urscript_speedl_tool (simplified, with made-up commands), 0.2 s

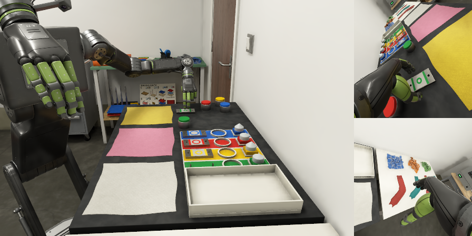R -219 144 440, 0 100 0, 77 0 -64, 96, tips 15 -12 123, 21 106 124, 4 106 125, -13 107 122, -28 104 102. L 39 451 1273, -1 100 -2, -6 2 100, 64, tips 15 -7 124, 24 -86 125, 6 -86 125, -10 -40 66, -21 -39 60. Base. Camera 494, -1 38 92, 100 2 0

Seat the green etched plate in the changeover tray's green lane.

right: speedl(in_tool([0.000, 0.000, 0.000, 0.00, 0.00, 0.00]), a=5)
right: rq_move(0)
right: set_thumb([0.000, 0.000, 0.000])
right: set_index([0.000, 0.000, 0.000])
right: set_middle([0.000, 0.000, 0.000])
right: set_ring([0.000, 0.000, 0.000])
right: set_little([0.000, 0.000, 0.000])
left: speedl(in_tool([0.005, -0.014, 0.003, 0.00, 0.00, 0.05]), a=5)
left: rq_move(85)
left: set_thumb([0.000, 0.000, 0.000])
left: set_index([0.000, 0.000, 0.000])
left: set_middle([0.000, 0.000, 0.000])
left: set_ring([0.000, 0.000, 0.000])
left: set_little([0.000, 0.000, 0.000])
set_base([0.000, 0.000, 0.00])
